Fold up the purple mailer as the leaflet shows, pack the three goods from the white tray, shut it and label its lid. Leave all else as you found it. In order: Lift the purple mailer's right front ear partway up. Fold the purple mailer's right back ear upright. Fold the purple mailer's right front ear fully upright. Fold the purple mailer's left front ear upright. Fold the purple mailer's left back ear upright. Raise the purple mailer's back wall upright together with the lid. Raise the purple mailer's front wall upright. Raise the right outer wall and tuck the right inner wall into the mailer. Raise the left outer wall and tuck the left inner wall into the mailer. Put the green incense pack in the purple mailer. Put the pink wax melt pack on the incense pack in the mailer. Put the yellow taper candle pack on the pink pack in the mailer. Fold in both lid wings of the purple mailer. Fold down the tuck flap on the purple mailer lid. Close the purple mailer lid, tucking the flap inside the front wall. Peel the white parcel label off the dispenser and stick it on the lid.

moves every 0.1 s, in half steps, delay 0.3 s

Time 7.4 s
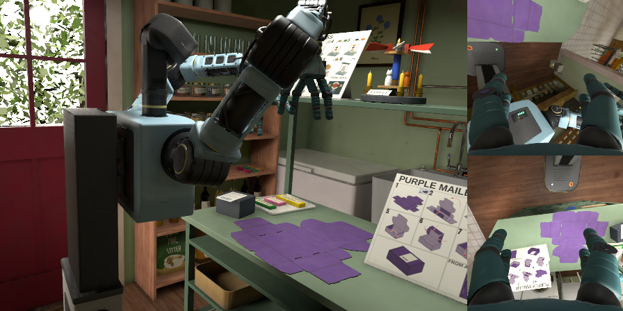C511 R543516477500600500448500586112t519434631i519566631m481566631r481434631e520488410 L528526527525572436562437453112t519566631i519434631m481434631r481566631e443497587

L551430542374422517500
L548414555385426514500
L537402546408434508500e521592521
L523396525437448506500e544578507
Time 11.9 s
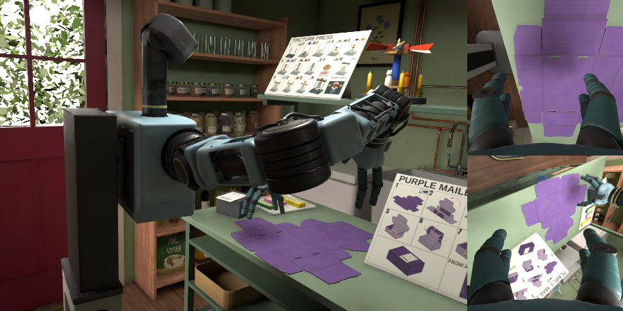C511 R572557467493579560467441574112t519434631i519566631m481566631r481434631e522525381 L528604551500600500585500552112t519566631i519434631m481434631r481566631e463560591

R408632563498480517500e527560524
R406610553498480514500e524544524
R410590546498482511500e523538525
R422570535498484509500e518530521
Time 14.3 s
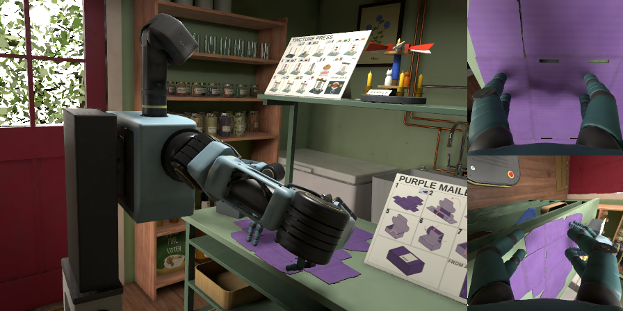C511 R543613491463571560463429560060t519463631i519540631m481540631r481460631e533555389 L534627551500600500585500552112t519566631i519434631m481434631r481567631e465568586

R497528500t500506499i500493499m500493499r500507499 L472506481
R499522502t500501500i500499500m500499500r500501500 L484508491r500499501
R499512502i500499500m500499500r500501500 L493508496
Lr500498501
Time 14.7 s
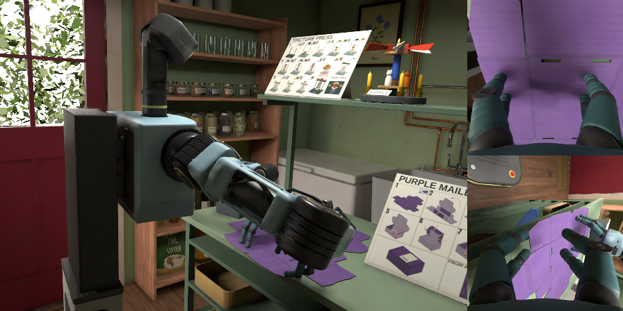C511 R542619491463570561463429560047t519469631i519532631m481532631r481468631e533557390 L527627547500600500585500552112t519567631i519434631m481434631r481567631e463569587

Lt500498501m500499500
Lr500497501
Li500499500
Lr500497501
hold
Lr500496501
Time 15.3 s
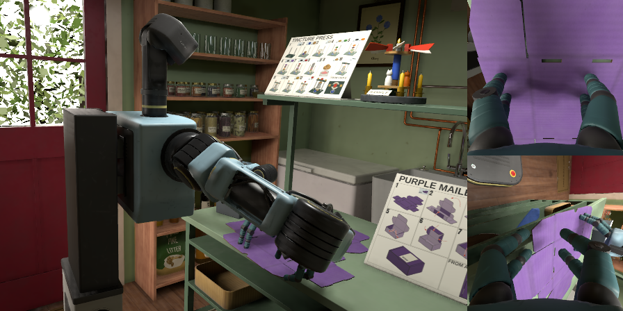C511 R543622491463571560463429560044t519469631i519530631m481530631r481470631e533559391 L527627546500600500585500552112t519567631i519434631m481435631r481567631e462570587

R494498500 Lt500498501
hold
Lm500499499
R497498500 Li500499499
Lt500497500m500498499
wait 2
R498504514504500501500 Lt500498501r500496501
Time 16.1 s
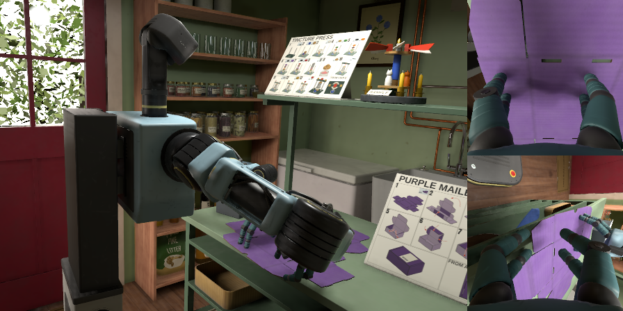C511 R542622491463571560463429560044t519469631i519530631m481530631r481470631e533559391 L527627546500600500585500552112t519566631i519434631m481434631r481566631e462570587

R496508529506500502500 Lm500499500
R494508534
R491502529 Lr500497502
R490494518 Li500500501
R491488511
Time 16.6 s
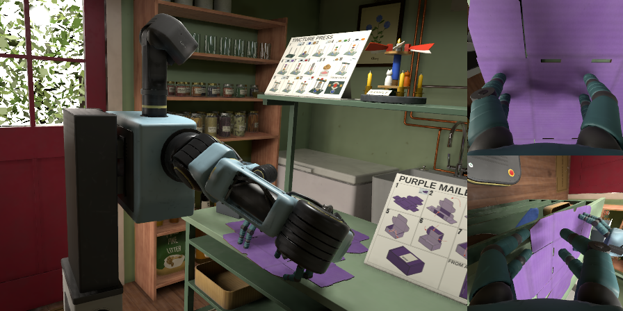C511 R542622493463569562464428559044t519469631i519530631m481530631r481470631e534560392 L527627546500600500585500552112t519566631i519433630m481433631r481566631e462570587

R492482509502498501500t500502500r500501500
R491474511t500502500i500498500m500498500 Lm500499500
R490464515502500501500t500506499i500492499m500492499r500509499 Li500501500m500501500
R486456522500500500500t500508499i500491498m500491498r500511498 Lt499499501m500501500
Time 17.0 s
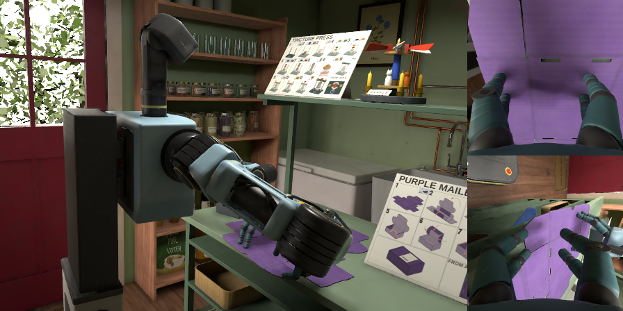C511 R542622496463569562464428559047t519467631i519530631m481530631r481467631e535562394 L527627546500600501585500552112t519566631i519433631m481433631r481566631e462570588

R477448536498500499500i500492498m500492498 L496508499r500497501
R468448549497500497500t500508499r500512498
R460456564t500508499i500497499m500497499r500512498 Lt500499500
R457468571t500504500i500499500m500499500r500507499 Lr500497501
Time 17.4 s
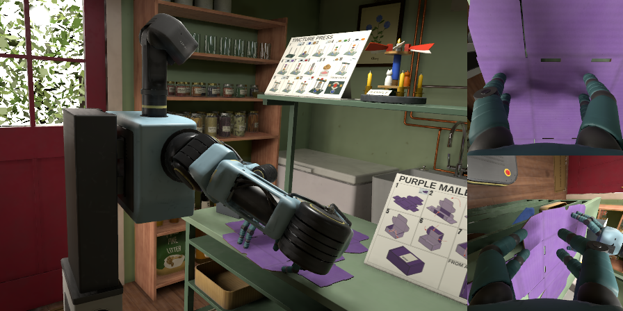C511 R541618496462569561464428559045t519466631i519527631m481527631r481466631e535560394 L527627546500600501585500552112t519565631i519433631m481434631r481566631e462570588

R457486571t500499501i500502501m500502501r500501501
R458500567501500498500t500492502i500510502m500510502r500491502e522526554
R459516562494500495500t500493501r500490502
R460532558485500490500
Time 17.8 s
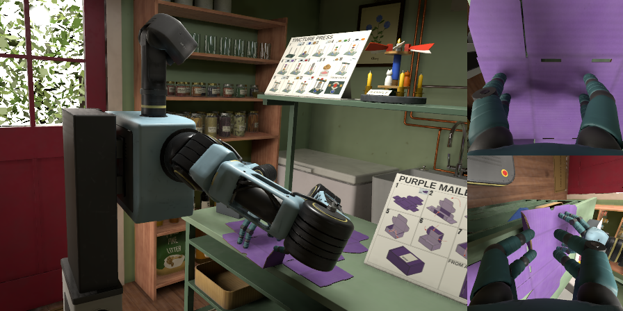C511 R536609505463572559463430561027t519478629i519521629m481521629r481479629e539562399 L526627546500600501585500552112t518566631i519434631m481434631r481566631e462570588

R465548552479500487500
R469558545476500485500 Lt500500501i500502501
R480554533481502486500 Lm500501501
R486544519485502490500
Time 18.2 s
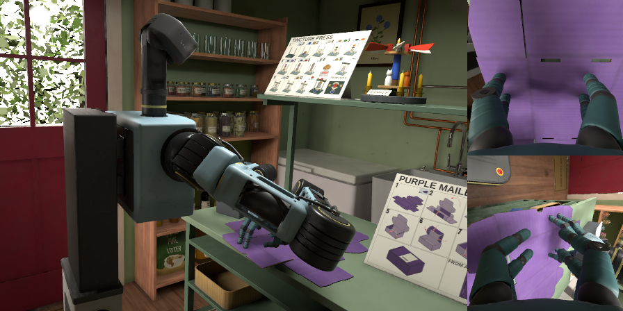C511 R529611516465574557461433563042t519470631i519529631m481529631r481471631e542567409 L526627546500600501585499552112t519566631i519433631m481434631r481566631e462570588

R493526508
R497512503497500497500
R500502500 Lt500500499
R502492494 Lr500497500
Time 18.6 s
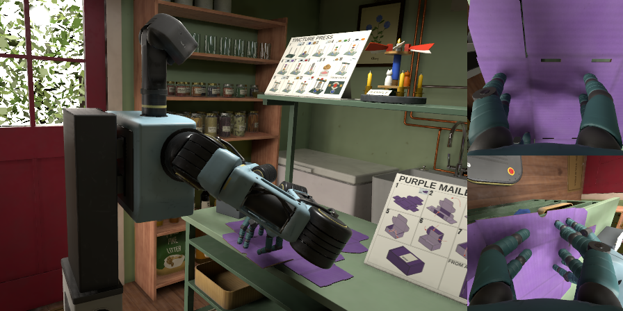C511 R525619522470582548457443570044t519470631i519530631m481530631r481470631e544572420 L526627546500600500585499552112t519566632i519434631m481434631r481566631e462570587

R514464475507500504500
R531434450516500509500
R549428423521500513500
R566440409521500513500 L497504497
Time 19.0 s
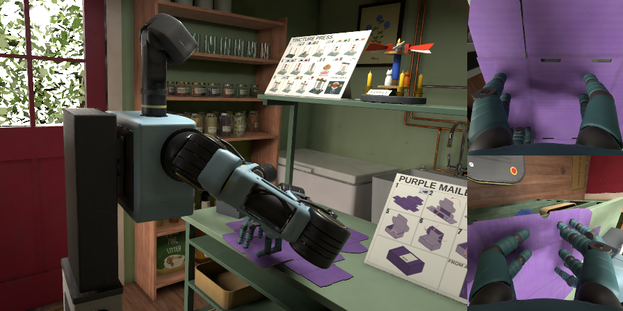C511 R525621523472584547456445571044t519470631i519530631m481530631r481470631e545572421 L526627546500600500585500552112t519566631i519434631m481434631r481566631e462570587

R584466409516500512500 L497490497t500499500r500498502
R604484421513500509500 L504476501
R616498439510498506500 L536468523
R622506460507498504500 L571468549i500500499r500501500
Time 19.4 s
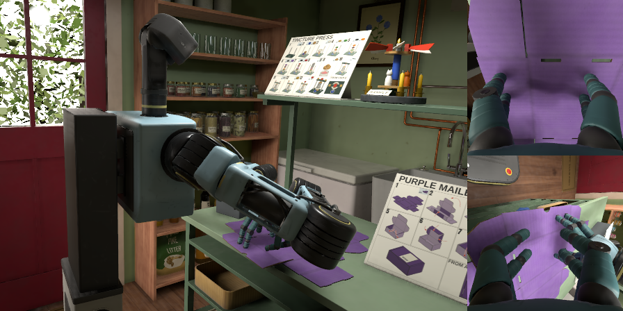C511 R531612514468578553459438567044t519470631i519530631m481530631r481470631e542565406 L526627546500600500585500552112t519566631i519434631m481434631r481566630e462570587

R622512497506500502500e521514542 L598488567t500501500
R618516531 L603508568r500502499
R613518559 L573528550i500499500
R610522572 L536536529
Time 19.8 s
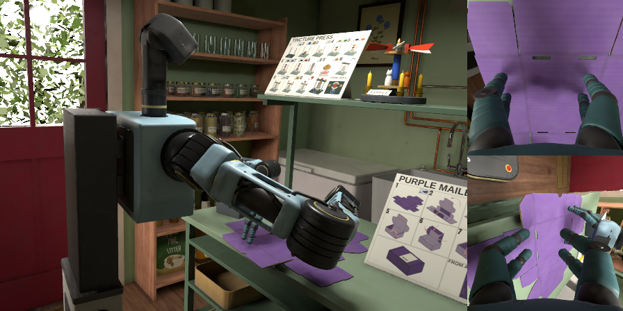C511 R551609501463572559462430561044t519470631i519530631m481530631r481469631e539561399 L531623549500600500585500552112t519565631i519435632m481434632r481564632e465567587

R607524578 L509528511
R599528575
R571540556
R541550535
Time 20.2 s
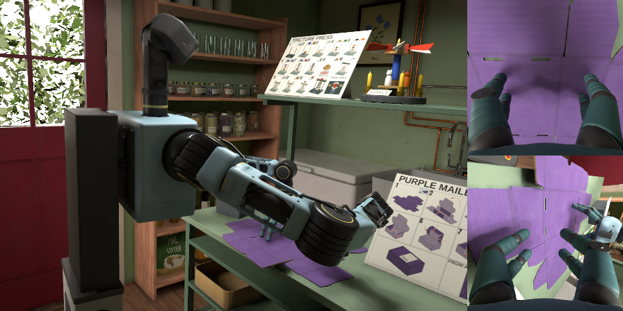C511 R571612508462570561463429560044t519470631i519530631m481530631r481469631e545566414 L546626558499600500585501552112t519566631i519434631m481434632r481566631e472566580

R515542516
Lm500501500
hold
hold
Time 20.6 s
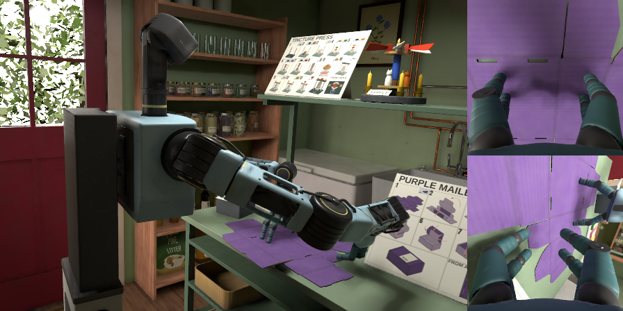C511 R584617517462570561463429560044t519470631i519530631m481530631r481469631e548568435 L546627558500600500585500552112t519566631i519433631m481433631r481566631e472566580

hold
R492504509503500503500 Lt500500501i500502501
R484508518505498504500
R482508524505498504500
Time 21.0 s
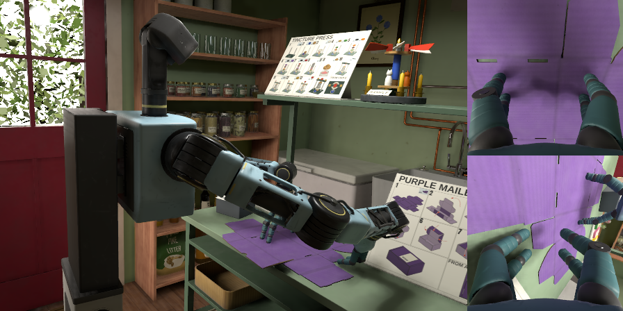C511 R586621518463571561463429560044t519470631i519530631m481530631r481469631e548569436 L546627558500600500585500552112t519566631i519433631m481433631r481566631e472566580

R483504522 L496508502m500502501
R488496516
R492488509
R493480508 Lt500500499i500502501
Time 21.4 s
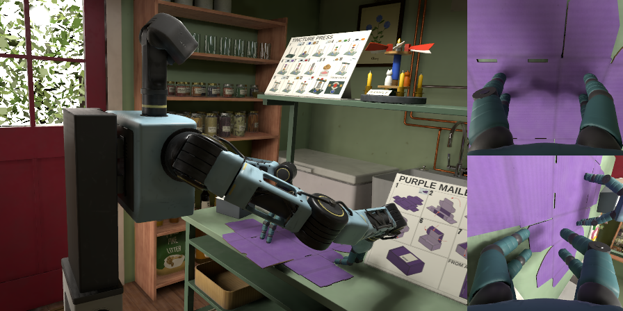C511 R584622520462569562464427558044t519470631i519530631m481530631r481469631e548570438 L546627558500600500585500552112t519566632i519433631m481433631r481566631e472566580

R492472509r500502500e504488493 Lr500501500
R488462514r500503500e507484492
R484456521500500500500t499503500
R477450533498500499500t499504500r500504500 Lt500499500i500503501
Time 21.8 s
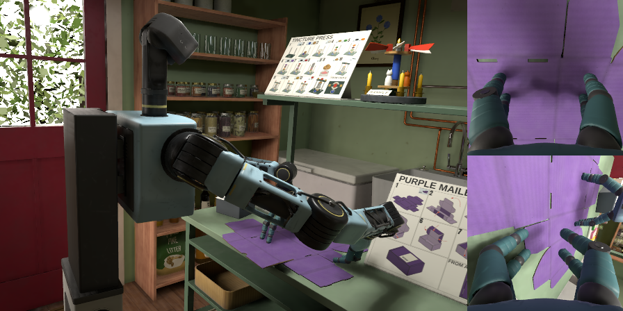C511 R583621522462569562464427559047t519467631i519530631m481530631r481467631e548570438 L546627558500600501585500552112t519566632i519433631m481433631r481566631e472566580

R468448546497500497500r500505500
R459452560t500505500 Lm500502501
R454466568t500505500r500505500
R453486573 Lm500502501
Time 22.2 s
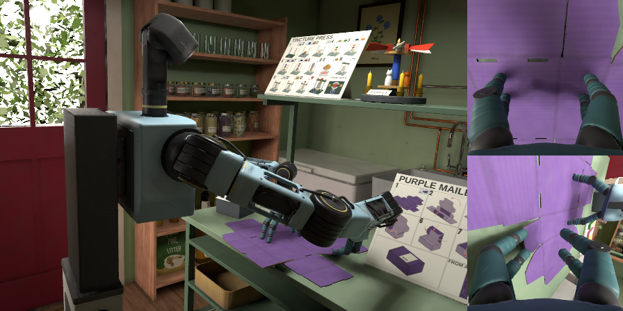C511 R582616523462569561464428559047t518467631i519530631m481530631r481467631e549567437 L546627558500600500585500552112t519566631i519433631m481434631r481566631e472566580

R455506570499500502500 Lr500499500
R458522564493500496500t501497501r500497500
R460538561485500490500t501495501r500495500
R464552554478500486500t501493501r500493501e491494559 Lt499500501i500503501r500499500
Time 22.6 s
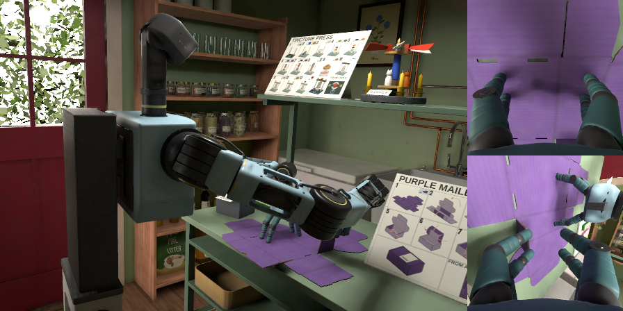C511 R576607534463571560462430560040t518474630i519530631m481530631r481475631e550565440 L546627559500600500585500552112t519566631i519434631m481434631r481567631e472566580

R469562545476502485500t501492501r500492501e492494562
R478558531479500487500t500492501
R487544521485500490500r500498500 Lr500499500
R492528509 Lt500499500m500503501
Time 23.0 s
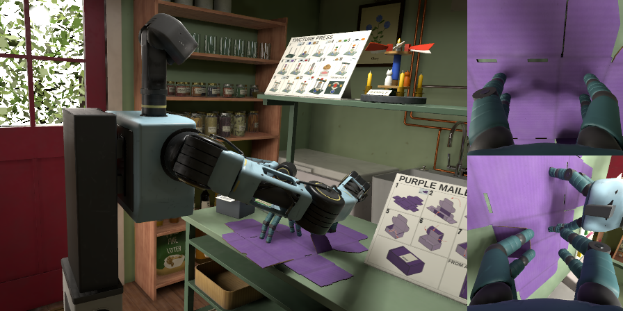C511 R570611544465575556460434564038t519476630i519530631m481530631r481476630e548566449 L546627559500600500585500552112t519566631i519434631m481434631r481567631e472566580

hold
Lr500499501
Rt500499500
Lr500498501
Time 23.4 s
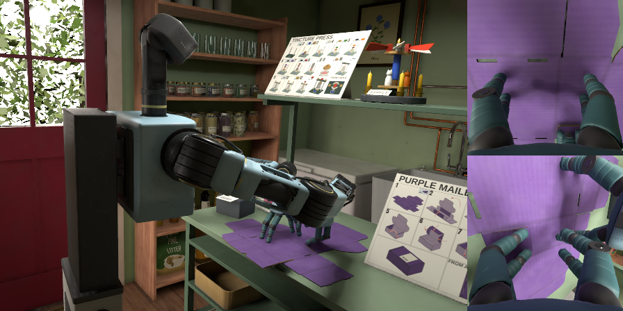C511 R567620549470583547456445571047t519467632i519530631m481530631r481469631e547565456 L546627559500600500585500552112t518566631i519434631m481434631r481566631e472566580

hold
R497504503
R498502506
R505484494506498502500t500499501 Lr500498501
R521450470515498507500
R538430438519498511500 Li500504502
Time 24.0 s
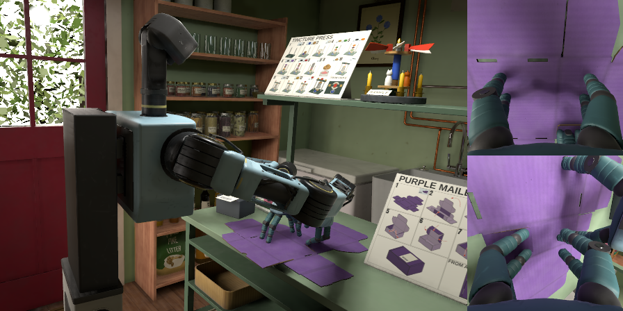C511 R567621549471584546456446571045t519469631i519530631m481530631r481469631e547565456 L546627559500600500585500552112t518566631i519434631m481434631r481566631e472566580

R550432409521500513500t499501500
R547454388518500513500 L497498497r500498501
R534476376515500510500t500501499e504504389 L497482497
R512492367512500508500t500501499e496504377 L478470486500498500500
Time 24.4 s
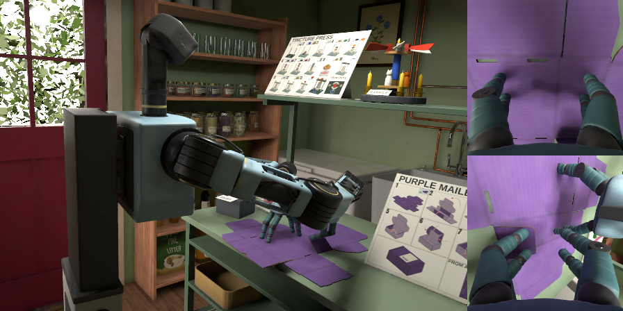C511 R570613543468580551457439567046t519468632i519530631m481530631r481469631e548565451 L546627559500600500585500552112t518566631i519433631m481434631r481566631e472566580

R492500366510500506500e486502373 L444466467i500502500m500501500r500499500
R461506374e476498373 L409478450i500498499m500499500r500501500
R427512392 L388498440500498500500t500501500
R402516412 L403520447i500497499m500498500e455520527
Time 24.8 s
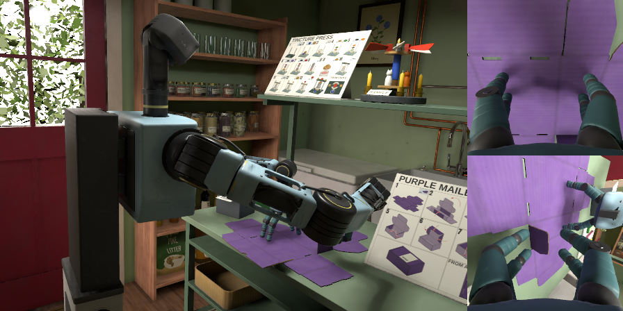C511 R576610523464573558461432562045t518469631i519530631m481530631r481469631e550565432 L544625558500600500585500552112t518566631i519437633m481436632r481565632e472565581

R387520426500498503500 L438536467499498502500m500499499e474516512
R383522430 L474536488
R382526432 L491526498
R398534443
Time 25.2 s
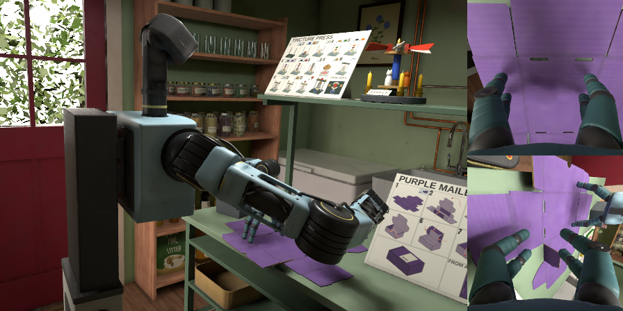C511 R567611506464571560462430560045t518469631i519530631m481530631r481469631e544564410 L530624549501600501585499553112t518566631i519435632m481435632r481566632e463568588

R429546462 Lt500499500
R463546481 Lm500500501r500500499
hold
Lr500499500
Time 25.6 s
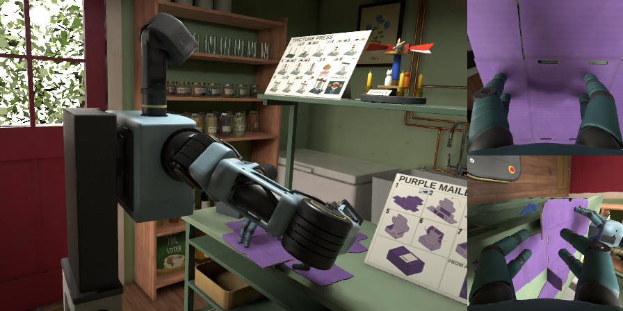C511 R546616494463571560462430560045t518469631i519530631m481530631r481469631e536559395 L527627548500600500584499554112t518567631i519434631m481434631r481567631e462569588

R496502502 L496508499r500499500
hold
hold
R486496519
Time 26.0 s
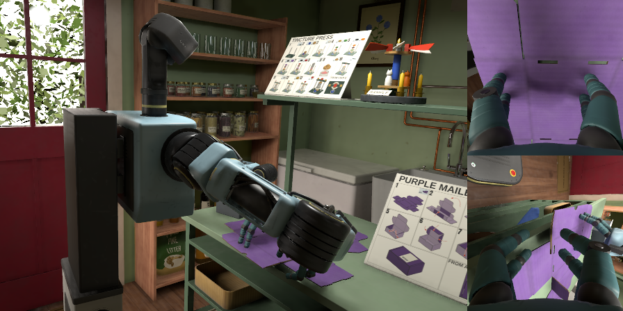C511 R544621493462571560462429560045t518469631i519530631m481530631r481469631e535560393 L527627548500600500584500554112t518567631i519434631m481433631r481566631e462569588

R471492536 Lt501498501
R469480542 Lm500501500r500499501
R473470535
R478458531
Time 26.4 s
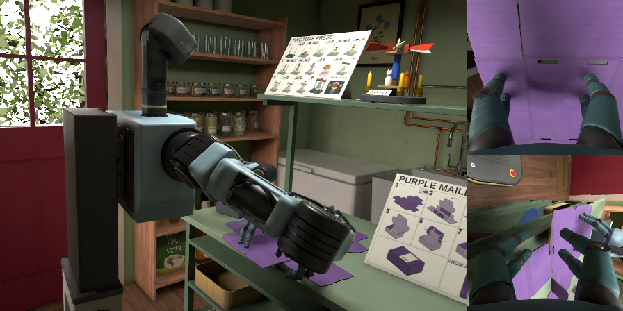C511 R543621494462571560462429560045t518469631i519530631m481530631r481469631e535560393 L527627548500600500584500554112t518567631i519434631m481434631r481566630e462569588

R477454533
R472456542
R468462549
R463474555498500499500
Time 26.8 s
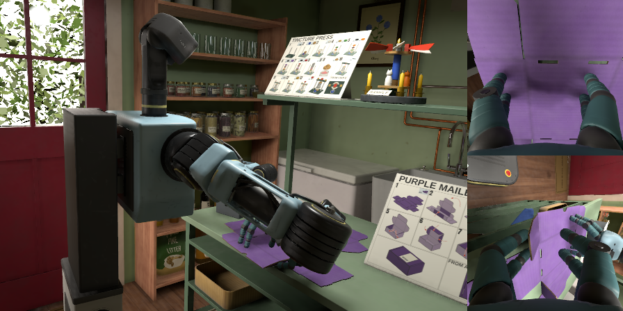C511 R539617500462571560462429560045t518469631i519530631m481530631r481469631e536562396 L527627548500600500584500554112t519567631i519434631m481434631r481567631e462569588

R460486561497500497500r500501500e525518548 Lt500497501r500498501
R456504565491500492500
R457518568484500488500t501501501
R460538561478500486500
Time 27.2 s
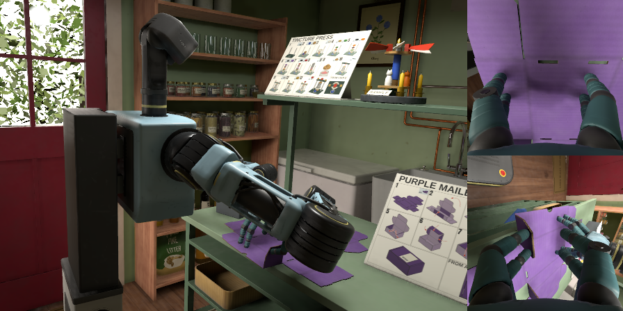C511 R534611507462571559462430560045t518469631i519530631m481530631r481468631e539563400 L527627548500600500584500554112t519567631i519434631m481434631r481567631e462569588

R467550551476502485500r500502500
R477550536481502486500t500501500r500501500 Lt499498501
R483542522485500490500
R491526511
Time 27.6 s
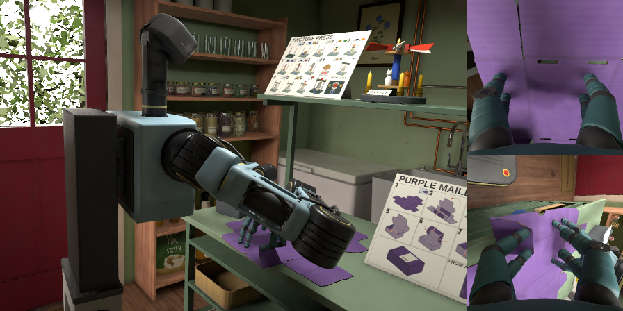C511 R527615519467579552458439567045t519469632i519530631m481530631r481469631e544568413 L527627548500600500584500553112t519566631i519434631m481434631r481566631e462569588

hold
Rr500499500
hold
Rt500498500 Lt500497500
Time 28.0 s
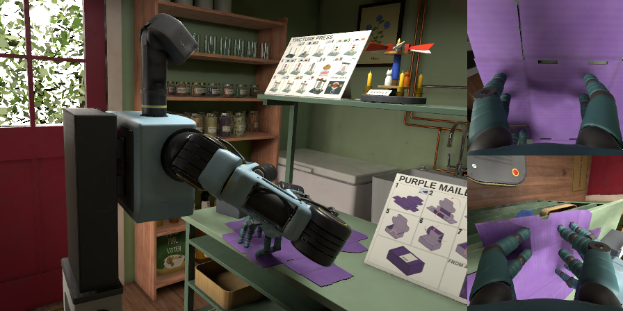C511 R524621523471585545455447572043t519471631i519530631m481530631r481470631e545571422 L527627548500600500584500554112t518566631i519434631m481434631r481566631e462569588

hold
Rt500497500r500497501 Lm500501500
hold
R506484490506500502500t499484500i500511500m500511500r500485501 Lt500487500i500512500m500512500r500487500
R519448469513500509500t499469499i500523500m500523500r500469499 Lm500513500
R532424451507496504500t499455495i500534500m500534500r500455496 L496492499500496500500t500487500i500512500m500513500
R537422445486490488500t500462493r500471498 L494462500497490500500t500486501i500514501m500514501r500487501
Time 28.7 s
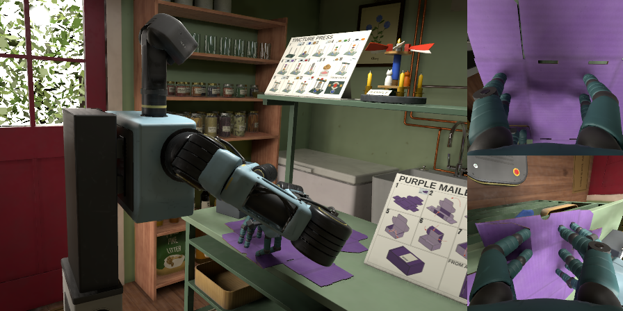C511 R524621523472585544455447572043t519471631i519530631m481530631r481471631e545571422 L527627548500600500584500554112t518565631i519434631m481434631r481566631e462569588

R534438455471478472500t500484498i500518499m500518499r500486499 L492444506493478502500t500486501i500514501m500514501r500487501
R525456474466462465500t501503503r500500501 L485444514487460502500t500487500i500513500m500513500r500488500
R519468490471446464500t501510504 L480462520483446504500t500488500i500512500m500512500r500489500
R516476500475436468500t501508503 L477476520480436504500t500488500i500511500m500512500r500489500
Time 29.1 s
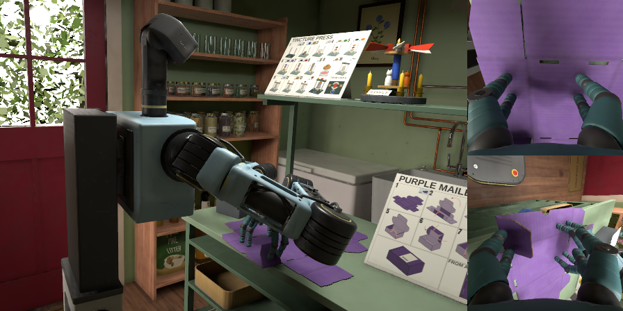C511 R529612516471584546454446570112t518429628i519559632m481559632r481434630e545566415 L526626547500600500583500555090t518551631i519445631m481446631r481555631e462569588

R515480505479432469500t500504501r500501500 L477484520479434506500t500495500i500512500m500512500r500489500
R512484508481432470500e517472565 L477488520480434504500t500495500i500511500m500505500r500489500
R511486509484432470500 L476492519480434504500i500505500m500505500r500495500
R511488512485430471500 L476492519480434504500i500504500m500504500r500495500
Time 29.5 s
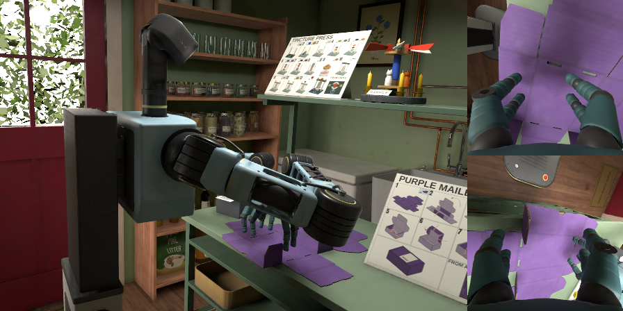C511 R533606513480595524427469561112t519433631i519566631m481566631r481433631e550561424 L524618550500600491565507576061t518536631i519459631m481460631r481542631e457568592

R511492515487430475500 L476494519478434504500t500494499i500509499m500510499r500491499
R511496518489428480500 L477494520478436504500t500484496i500524494m500525494r500476494
R512500523492428485500 L476494519478436504500t500501500i500501500m500501500r500499500
R513504530496426489500 L473494519478436504500t500505501m500495501
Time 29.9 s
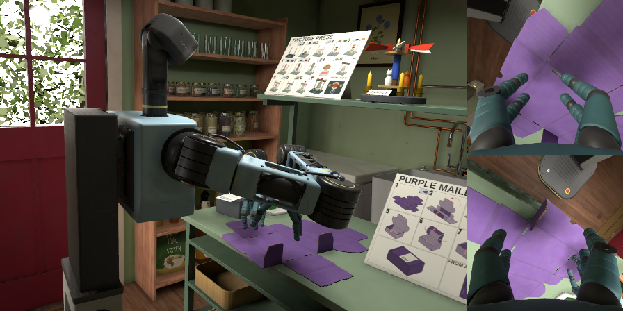C511 R536604514490599508405488529112t519434631i519566631m481566631r481434631e552557434 L520616553503598480531518593048t518531631i519467631m481467631r481533631e449569595

R514514533498426493500 L470494519476436503500
R515524537500424497500 L466494521473438500500
R512542532501436498500 L458496521467442498500i500497500
R507566522501456498500 L446500522460448494500
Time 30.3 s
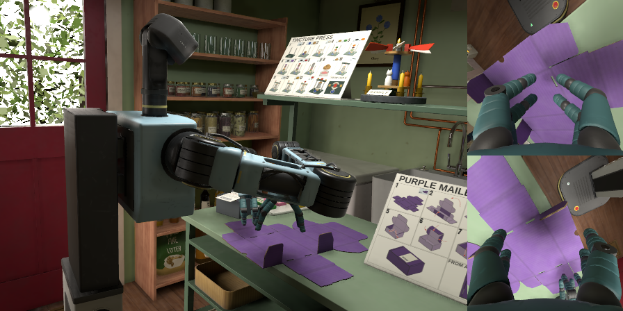C511 R538603517498600500400498492112t519434631i519566631m481566631r481434631e552555443 L517615556509595471498530596028t518524630i519479629m481479629r481521630e439571598

R504584511501476498500 L432508523454462489500
R500594503 L422520522449478479500
R498588499e490532502 L432530520459490477500
R500574497e493522502 L457540513475496483500
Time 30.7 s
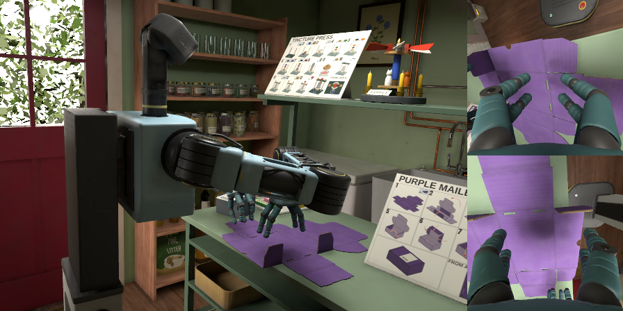C511 R541610524500600499413500451112t519434631i519566631m481566631r481434631e551556448 L510615560523588459463547580044t518531631i519470631m481470631r481530631e423569601

R500550497e494516500 L482536506
R503526497
R500510497
L500502497500500500500
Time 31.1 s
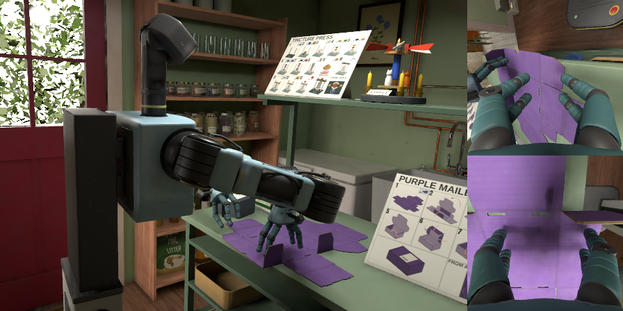C511 R541623524500600499416500446112t519434631i519566631m481566631r481434631e550562449 L500618563536573442461568562045t518531631i519469631m481470631r481530631e405562600

hold
hold
Ri500499500m500499500
hold
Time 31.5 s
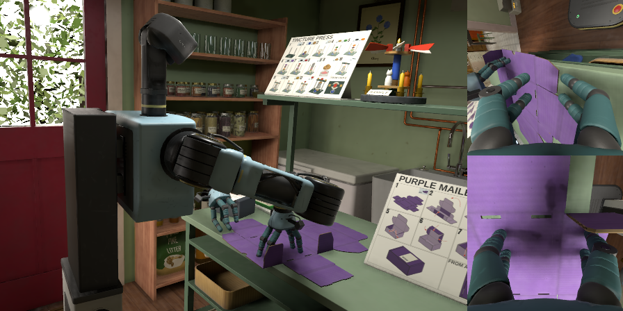C511 R541627524500600500415500447112t519434631i519567631m481567631r481434631e549563449 L499622563538571441462570560045t518531631i519469631m481470631r481530631e404563600

L500498497
L501498496
Rm500498501
Rr500501501
Ri500498501
hold
